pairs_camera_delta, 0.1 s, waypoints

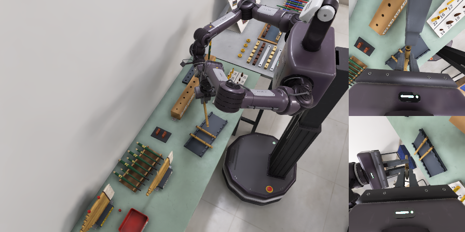R 150 -144 1521, 14 99 0, -10 2 99, 10. L 158 -78 1514, 1 46 89, 99 -15 6, 12. Base. Camera 2220, -3 -55 -84

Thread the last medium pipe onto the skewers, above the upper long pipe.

R: position x=-3 y=+0 z=+0 rotation rx=-0.1 ry=+0.4 rz=-0.3 grip=-10 | L: position x=+0 y=+0 z=+1 rotation rx=-0.4 ry=-0.2 rz=-0.1 grip=-12 | base forward=+0 left=+1 turn_left=+0.0
